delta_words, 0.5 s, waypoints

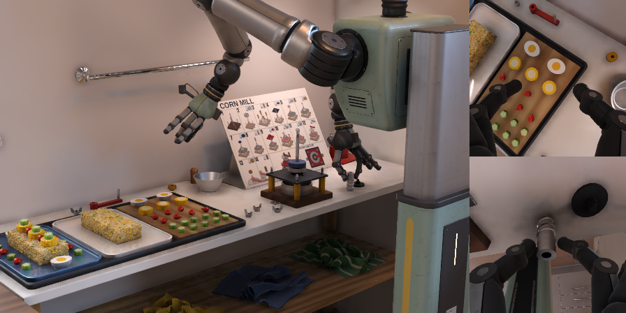R 368 696 2371, 14 96 -23, 85 0 53, 25, tips 0 -24 145, 23 102 129, 0 19 147, -23 99 132. L -152 535 2213, -55 83 0, 29 20 94, 61, tips 0 40 145, 23 -102 129, 0 -39 147, -23 -101 130. Base. Camera 748, 0 26 97, 100 0 0

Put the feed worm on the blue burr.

R right 0 tipaway 0 close 23t500506499i500500500m500491498r500504496 L right 0 open 1t500500500i500501500m500500500r500499499 B500500500
